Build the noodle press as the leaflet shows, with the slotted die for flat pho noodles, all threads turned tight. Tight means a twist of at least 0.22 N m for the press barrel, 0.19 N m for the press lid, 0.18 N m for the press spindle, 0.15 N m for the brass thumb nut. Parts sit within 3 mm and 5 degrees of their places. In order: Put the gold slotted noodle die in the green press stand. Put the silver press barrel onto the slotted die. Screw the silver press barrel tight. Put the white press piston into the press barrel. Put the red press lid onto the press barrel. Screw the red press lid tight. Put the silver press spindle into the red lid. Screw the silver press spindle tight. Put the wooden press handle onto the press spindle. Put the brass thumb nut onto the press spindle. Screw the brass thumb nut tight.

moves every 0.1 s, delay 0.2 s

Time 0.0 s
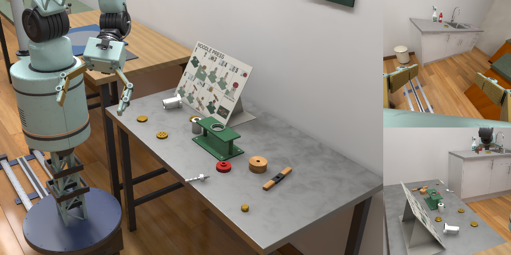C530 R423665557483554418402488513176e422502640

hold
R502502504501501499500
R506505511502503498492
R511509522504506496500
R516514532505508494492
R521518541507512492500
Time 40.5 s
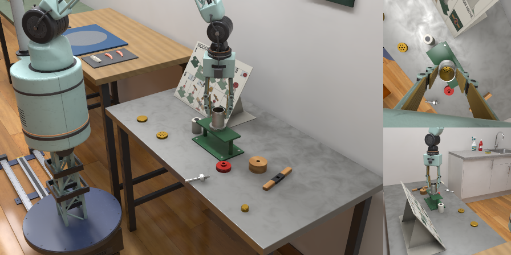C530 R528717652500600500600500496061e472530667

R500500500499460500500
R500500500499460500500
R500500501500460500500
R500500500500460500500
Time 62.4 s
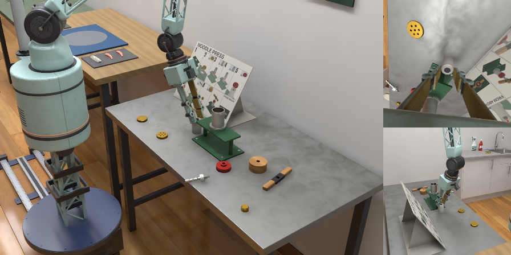C530 R506739682531592477559500581042e486543701

R500465500501497500500
R501454499502494499500
R503446496503491498500
R505443493503489498500
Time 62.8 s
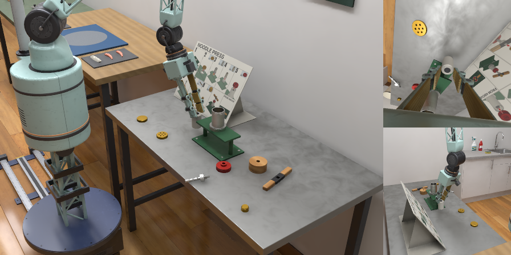C530 R506729682532592479557499582042e480535700

R509441487502487498500
R516440479501485497500
R523447468499484497500
R530457458497485498500
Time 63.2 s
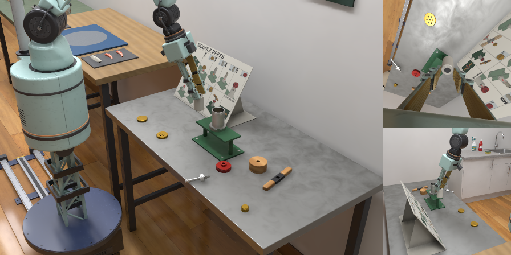C530 R509705678537592487542496591042e459514692

R534472453496489500500
R534484453497495501500
R528499463498499501500
R519510476499501501500
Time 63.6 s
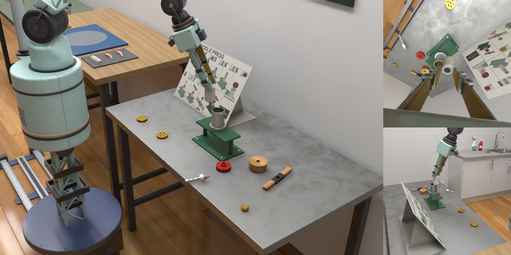C530 R521689661539592492524498597042e443503679

R510512488
R504508494
hold
hold
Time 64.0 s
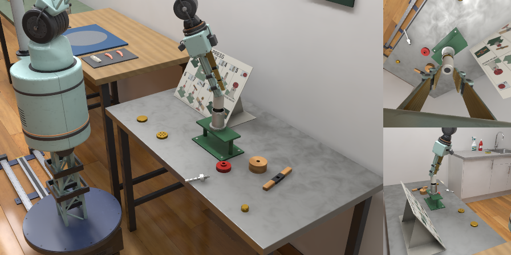C530 R528692652537593491525500597042e447507673

R500500500
hold
hold
hold
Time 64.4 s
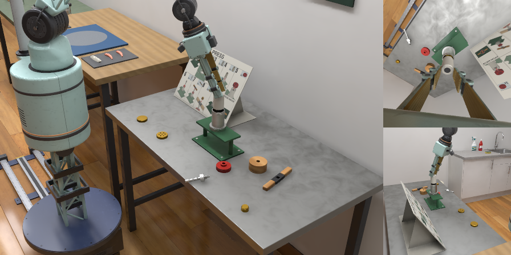C530 R528693652537592491525499597042e448508673

hold
R500501501
R499502501499500500500
R499503501
R499503500
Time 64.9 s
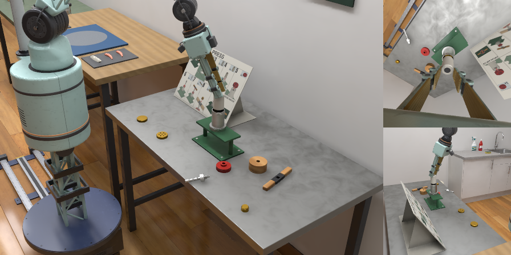C530 R528693652537592491525499597042e448508673

R500503500
R500503500
R500504500
R500504500
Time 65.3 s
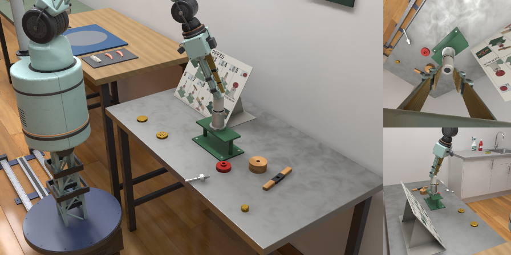C530 R527695652537592490525500597042e449509673

R500505500
R500504500
R500503500
hold
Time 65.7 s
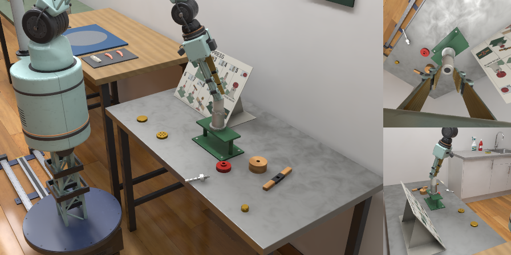C530 R527697652537592490525500597042e451510673

hold
hold
R500505500
R500512500
R500517500
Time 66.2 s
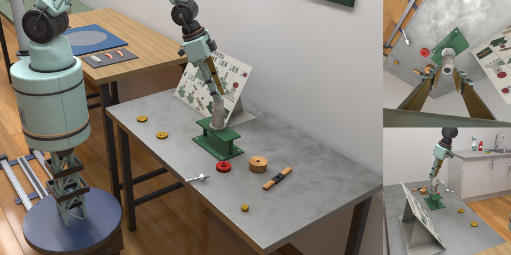C530 R527697652537592490525500597042e452510672

R500518500
R500518500
R500517500
R499511500
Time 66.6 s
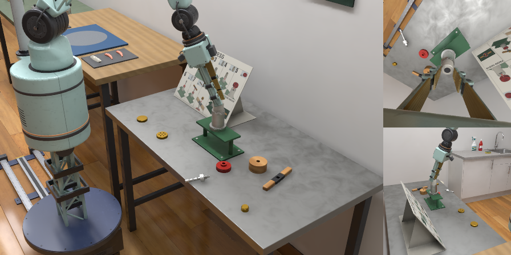C530 R527702652537592490525500597042e456514671

R499506500500500500515
hold
hold
hold
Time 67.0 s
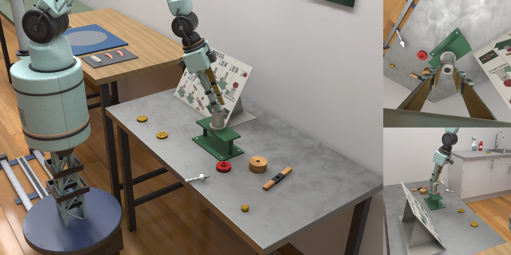C530 R527708652537592490525500597042e461518670

hold
hold
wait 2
R499493499
R499485496499499501504
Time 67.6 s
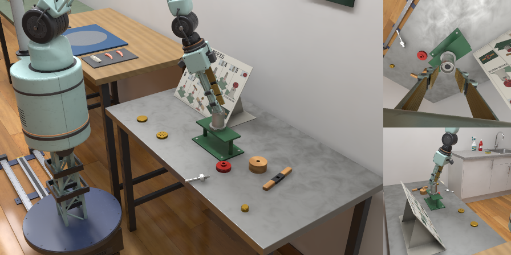C530 R527709652537592490525500597057e461518670

R500481484499498504500
R503485470499497507508
R506489455499494510500
R507492448499491512505
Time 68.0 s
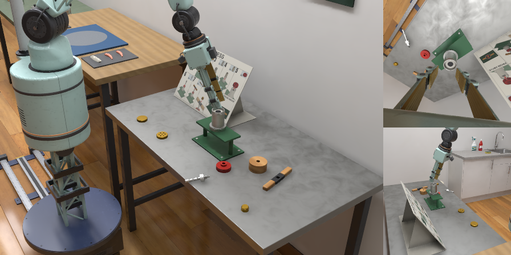C530 R527703649535593490523502597064e457515670

R506503450497484511500
R505516455495476510504
R503529465495471509500
R503537471495469509500
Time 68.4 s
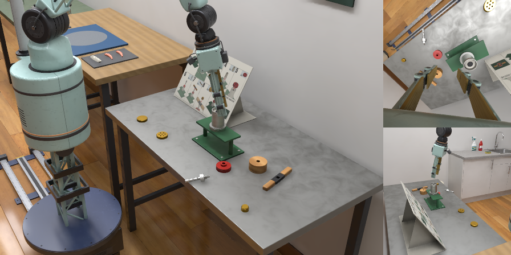C530 R530702629521597493504506600073e455517659

R503545475497467509505
R503550480498466509500
R502551482499467509503
R501549485500469508500
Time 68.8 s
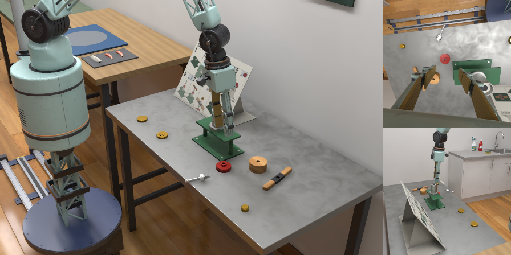C530 R531717617510599497458507591080e465530647

R501542489501476505500
R501533494500486502500
R500522498
R500512500
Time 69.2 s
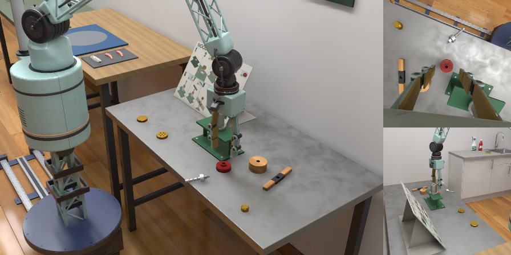C530 R532736611499600501426499567083e477549638

R500505500
hold
hold
R500500500500500500500
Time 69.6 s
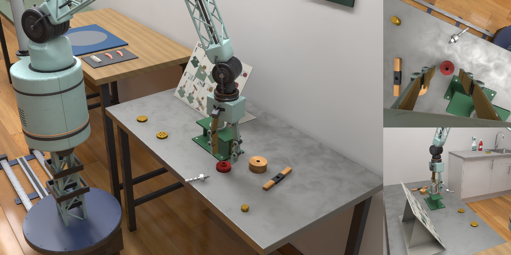C530 R532741611500600500425500566083e480554637

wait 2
R500506500
R500514500
R500522500
R499524499
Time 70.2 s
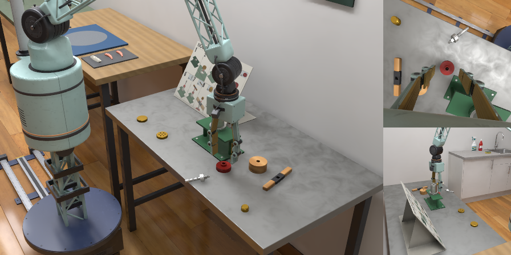C530 R532742611500600500425500566083e480554637

R499520499
R500514500
R500506500
R500502500
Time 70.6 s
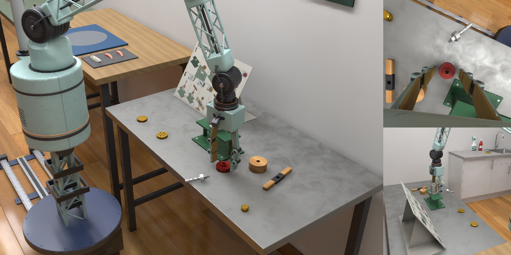C530 R532751611499600500425499566083e484561635

hold
R500500500500500500460
R500500500500500500460
R500500500500500500460
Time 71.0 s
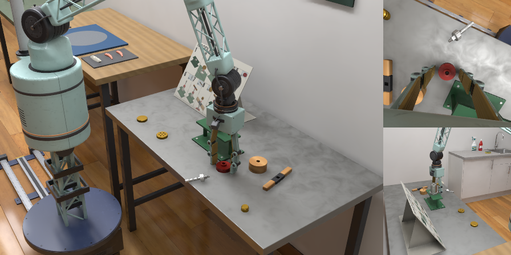C530 R532752611500600500425500566083e484562635

R500500500500500500460
R500500500500500500468
hold
hold
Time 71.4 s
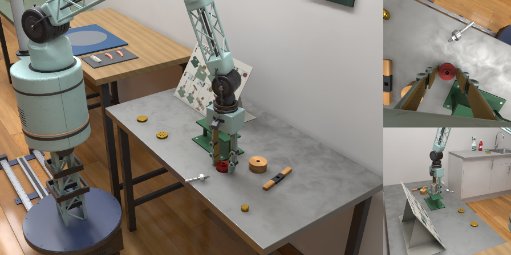C530 R532752611500600500425500566059e484562635

hold
R500491500
R500481501500499500500
R500466503499492498500
R499457506498483496500
